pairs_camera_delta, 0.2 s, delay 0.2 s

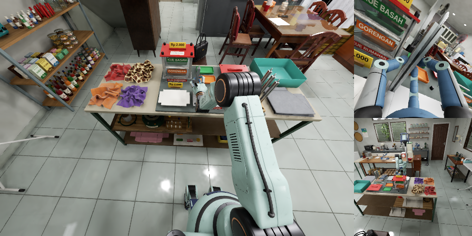R 149 -277 841, -1 -84 55, 100 -2 -2, 18, tips 0 -21 147, 11 11 144, -11 10 144. Base. Camera 1507, 0 -55 -84

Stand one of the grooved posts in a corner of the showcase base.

position x=+0 y=+4 z=+6 rotation rx=+0.1 ry=+0.1 rz=+0.0 grip=-15 thumb thumb_x=+0 thumb_y=+5 thumb_z=-2 index index_x=+2 index_y=-3 index_z=+0 middle middle_x=-2 middle_y=-3 middle_z=-1 | base forward=+0 left=+0 turn_left=+0.0
